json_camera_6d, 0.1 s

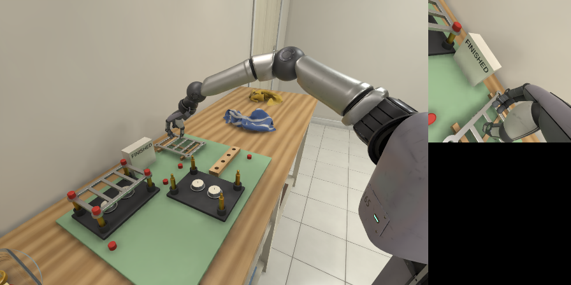R -146 -26 801, 4 86 50, -93 -15 33, 26, tips 12 20 105, 20 59 106, 5 58 105, -9 34 55. Base. Camera 497, -2 -86 -51
{"arm": {"position": [-0.146, -0.026, 0.801], "rotation": [-0.365, 0.479, -0.799, -0.930, -0.154, 0.332], "gripper": 0.026, "thumb": [0.012, 0.020, 0.105], "index": [0.020, 0.059, 0.106], "middle": [0.005, 0.058, 0.105], "ring": [-0.009, 0.034, 0.055]}, "base": [0.000, 0.000, 0.000]}

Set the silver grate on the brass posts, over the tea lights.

{"arm": {"position": [-0.150, -0.032, 0.858], "rotation": [-0.486, 0.458, -0.745, -0.874, -0.222, 0.433], "gripper": 0.026, "thumb": [0.012, 0.020, 0.105], "index": [0.020, 0.059, 0.106], "middle": [0.005, 0.059, 0.105], "ring": [-0.009, 0.034, 0.055]}, "base": [0.000, 0.000, 0.000]}
